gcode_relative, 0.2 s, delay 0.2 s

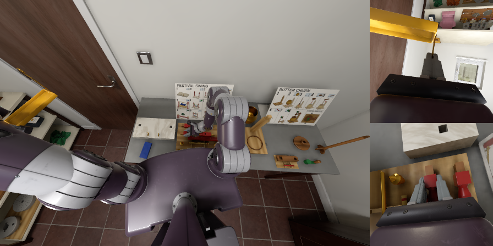R 362 -98 32, 17 62 -77, 96 -27 0, 27. L 362 618 535, 48 68 -55, -82 57 0, 3. Base. Camera 5 -12 919, 45 -10 -89, -21 -98 0

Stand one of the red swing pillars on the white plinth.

T1 G91 G1 X4.0 Y7.7 Z16.5 A-0.9 B-3.2 C3.4 S0.0
T2 G91 G1 X0.0 Y0.0 Z0.0 A0.0 B0.0 C0.0 S0.0
